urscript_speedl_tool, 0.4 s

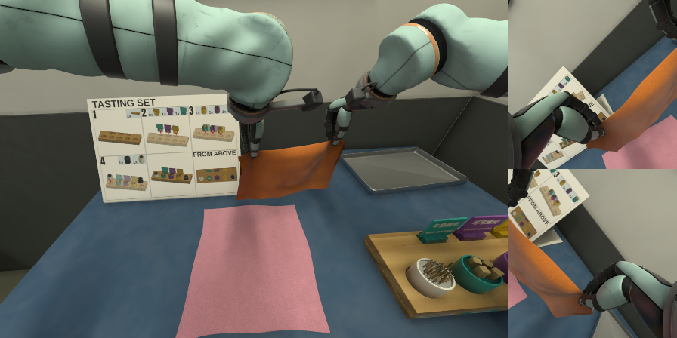R 178 203 374, 0 100 -1, -25 1 97, 0, tips 16 30 105, 17 42 103, 4 41 101. L -9 201 326, 0 100 0, 24 0 -97, 0, tips 15 -30 105, 18 -42 103, 4 -41 101. Base. Camera 410, -1 61 79, 100 2 0

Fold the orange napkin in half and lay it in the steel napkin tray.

speedl(in_tool([-0.003, -0.001, 0.001, 0.00, 0.00, 0.00]), a=5) # right
rq_move(255) # right
set_thumb([0.000, 0.000, 0.000]) # right
set_index([0.000, 0.000, 0.000]) # right
set_middle([0.000, 0.000, 0.000]) # right
speedl(in_tool([0.003, 0.001, 0.000, 0.00, 0.00, 0.00]), a=5) # left
rq_move(255) # left
set_thumb([0.000, 0.000, 0.000]) # left
set_index([0.000, 0.000, 0.000]) # left
set_middle([0.000, 0.000, 0.000]) # left
set_base([0.123, -0.275, -0.143])
